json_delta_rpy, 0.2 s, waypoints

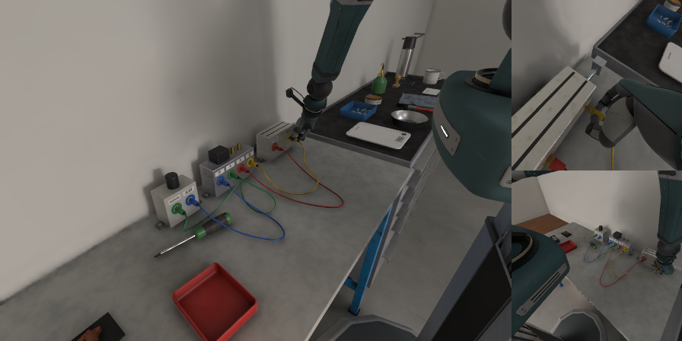R 497 -370 39, 40 38 -84, -13 -88 -46, 1, tips 18 35 105, 19 56 108, 7 45 62. Base. Camera 248 514 504, 35 -76 -54, -91 -41 -2

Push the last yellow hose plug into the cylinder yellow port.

{"arm": {"position": {"x": 7.7, "y": -1.9, "z": 0.9}, "rotation": {"roll": -0.2, "pitch": 0.0, "yaw": 0.1}, "grip": 0.00, "thumb": {"thumb_x": 4.6, "thumb_y": 26.3, "thumb_z": -17.4}, "index": {"index_x": 7.0, "index_y": -26.0, "index_z": -21.0}, "middle": {"middle_x": 0.0, "middle_y": 0.0, "middle_z": 0.1}}, "base": {"forward": -0.1, "left": 0.0, "turn_left": 0.0}}
